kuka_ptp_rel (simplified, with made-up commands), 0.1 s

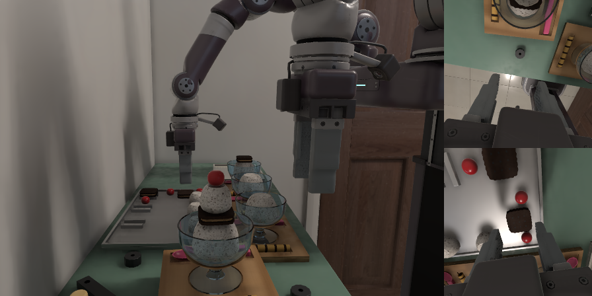R joints -14 56 29 63 0 32 11, 511 -77 61, -1 0 -100, 5 -100 0, 50. L joints 29 8 51 102 1 19 -29, 324 331 173, 1 0 -100, 1 -100 0, 53. Torso joints 807. Base. Camera 448 701 272, -3 -98 -18, -100 3 1

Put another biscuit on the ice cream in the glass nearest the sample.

R: PTP_REL {A1 0.02, A2 0.11, A3 0.01, A4 -0.08, A5 0.01, A6 -0.04, A7 -0.03}
L: PTP_REL {A1 -0.04, A2 0.00, A3 -0.01, A4 0.00, A5 -0.03, A6 0.01, A7 0.07}
